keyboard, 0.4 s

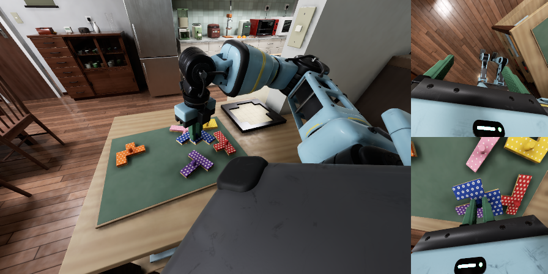R -33 297 341, -6 100 5, 73 1 68, 14. L -313 105 -165, 0 100 0, 57 0 82, 110. Base. Head -55 42. Camera 392, 0 67 74, 100 0 0

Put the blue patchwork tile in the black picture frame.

R> d69 w57 e27 x14
